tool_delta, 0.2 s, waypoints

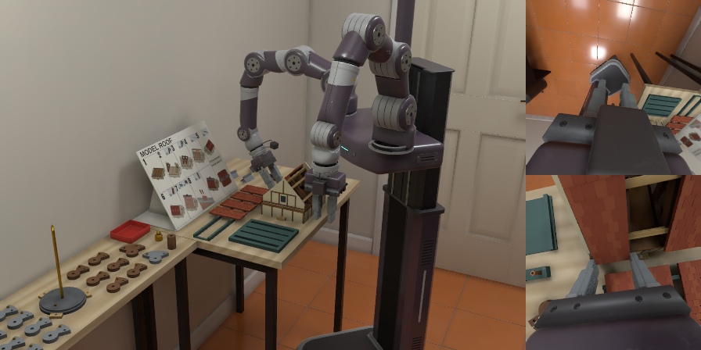R 51 889 2128, 48 83 -28, -46 -3 -89, 57. L 163 689 1430, 2 100 3, -87 1 49, 28. Base. Camera 948, 0 37 93, 100 0 0

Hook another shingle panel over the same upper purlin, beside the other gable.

R501498504500499500490 L500500500500500500500 B500500500
